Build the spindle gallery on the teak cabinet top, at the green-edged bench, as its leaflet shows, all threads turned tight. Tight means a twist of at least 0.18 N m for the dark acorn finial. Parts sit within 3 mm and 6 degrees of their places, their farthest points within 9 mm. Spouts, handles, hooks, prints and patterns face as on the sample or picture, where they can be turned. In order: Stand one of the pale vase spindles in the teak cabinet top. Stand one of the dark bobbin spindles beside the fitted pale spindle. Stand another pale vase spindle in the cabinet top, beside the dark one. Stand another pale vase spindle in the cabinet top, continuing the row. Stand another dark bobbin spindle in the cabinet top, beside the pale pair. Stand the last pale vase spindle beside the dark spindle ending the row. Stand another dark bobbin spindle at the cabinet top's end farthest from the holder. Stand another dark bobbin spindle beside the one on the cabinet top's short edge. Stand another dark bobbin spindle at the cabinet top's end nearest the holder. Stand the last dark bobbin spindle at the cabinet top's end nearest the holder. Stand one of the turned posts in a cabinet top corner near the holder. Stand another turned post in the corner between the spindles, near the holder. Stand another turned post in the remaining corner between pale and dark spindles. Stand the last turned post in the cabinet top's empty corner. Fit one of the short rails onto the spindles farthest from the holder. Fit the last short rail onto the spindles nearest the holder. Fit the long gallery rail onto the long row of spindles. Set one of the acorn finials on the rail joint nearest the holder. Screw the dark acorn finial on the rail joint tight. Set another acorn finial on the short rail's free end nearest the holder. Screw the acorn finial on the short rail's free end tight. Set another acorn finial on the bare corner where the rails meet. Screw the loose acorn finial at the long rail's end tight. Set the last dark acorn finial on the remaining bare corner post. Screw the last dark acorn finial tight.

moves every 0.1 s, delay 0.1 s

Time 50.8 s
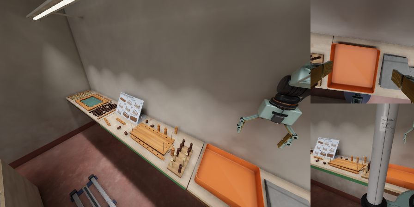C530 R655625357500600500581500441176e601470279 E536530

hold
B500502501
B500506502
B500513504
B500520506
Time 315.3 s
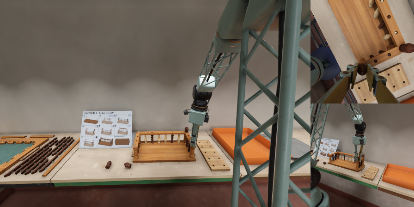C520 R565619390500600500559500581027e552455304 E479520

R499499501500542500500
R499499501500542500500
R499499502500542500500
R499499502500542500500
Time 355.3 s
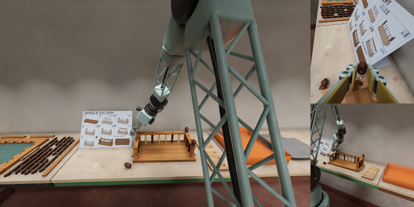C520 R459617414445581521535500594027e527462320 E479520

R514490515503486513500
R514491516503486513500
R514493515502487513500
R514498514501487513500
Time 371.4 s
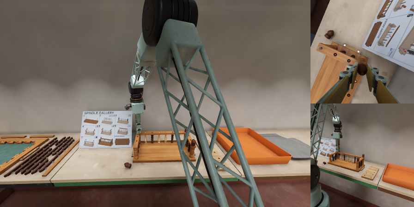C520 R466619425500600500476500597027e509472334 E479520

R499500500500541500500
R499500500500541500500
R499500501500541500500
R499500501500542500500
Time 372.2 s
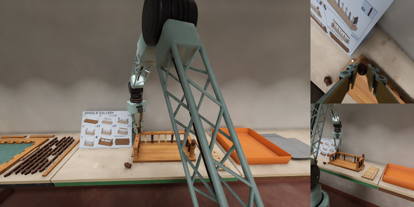C520 R467619425500600500583500556027e509472334 E479520

R499500501500541500500
R499500501500541500500
R499500501500541500500
R499500501500542500500
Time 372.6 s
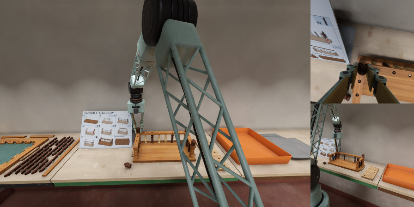C520 R466619425500600500600500499027e509472334 E479520

R499500501500542500500
R500500501500541500500
R500500501500541500500
R500500501500541500500
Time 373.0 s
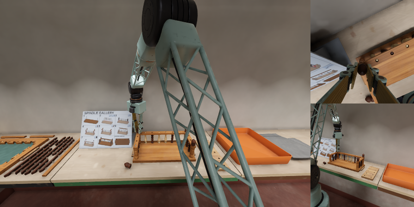C520 R466619425500600500581500441027e509472334 E479520

R500500501500541500500
R500500501500542500500
R500500501500542500500
R500500501500541500500
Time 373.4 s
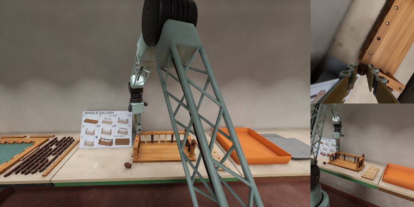C520 R466619425500600500532500405027e509472334 E479520

R500500501500541500500
R500500500500541500500
R500500500500541500500
R500500500500541500500
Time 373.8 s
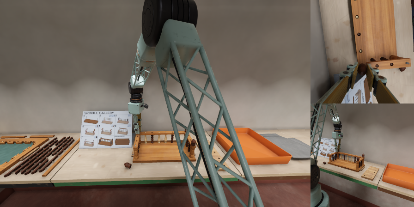C520 R466619425500600500479500402027e509472334 E479520

R500500500500542500500
R500500500500539500512
R500500500500526500500
R500500500500512500500
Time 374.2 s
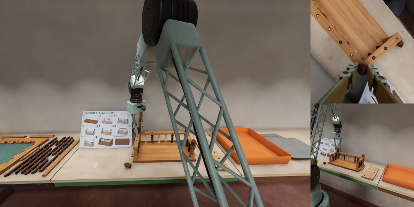C520 R466619425500600500424500435028e509472334 E479520

hold
hold
R500500500500500500500
hold
hold
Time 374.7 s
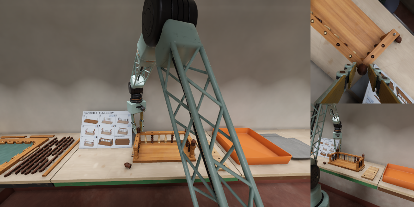C520 R466619425500600500420500440039e509472334 E479520

R500500500500483500500
R500500500500466500500
R500500500500458500500
R500500500500458500500
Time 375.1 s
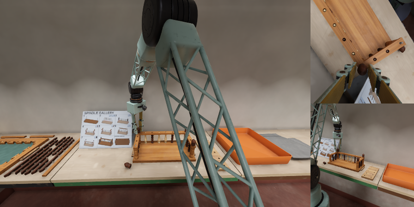C520 R466619425500600500443500418039e509472334 E479520

R500500500500458500500
R500500500500459500500
R500500500500459500500
R500500500500459500500
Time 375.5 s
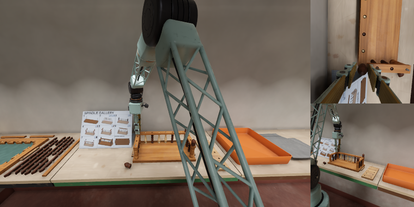C520 R466619425500600500501500400039e509472334 E479520

R500500500500459500500
R500500500500459500500
R500500500500459500500
R500500500500459500500
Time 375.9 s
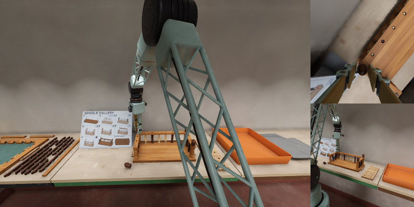C520 R466619425500600500558500419039e509472334 E479520

R500500500500459500500
R500500500500459500500
R500500500500458500500
R500500500500458500500
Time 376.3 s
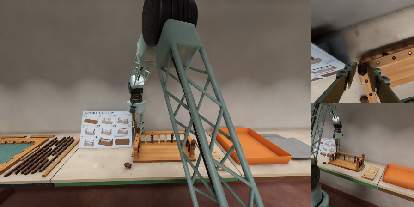C520 R466619425500600500594500467039e509472334 E479520

R500500500500459500500
R500500500500459500500
R500500500500459500500
R500500500500459500500
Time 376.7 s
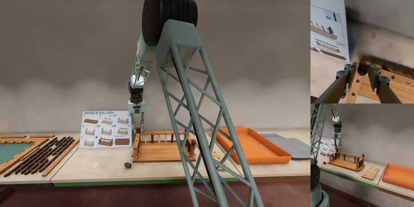C520 R466619425500600500596500528039e509472334 E479520

R500500500500459500500
R500500500500459500500
R500500500500459500500
R500500500500459500500
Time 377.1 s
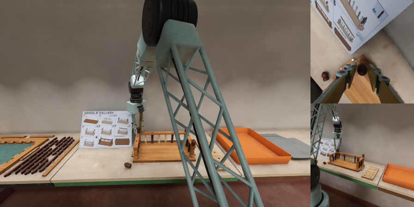C520 R466619425500600500569500573039e509472334 E479520

R500500500500458500500
R500500500500458500500
R500500500500459500500
R500500500500459500500
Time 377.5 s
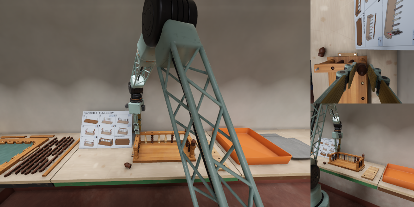C520 R466619425500600500514500599039e509472334 E479520

R500500500500459500500
R500500500500459500500
R500500500500459500500
R500500500500458500500
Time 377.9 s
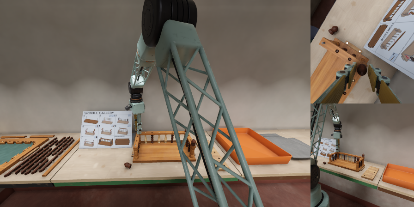C520 R466619425500600500448501585039e508472334 E479520

R500500500500459500500
R500500500500459500500
R500500500500459500500
R500500500500459501500
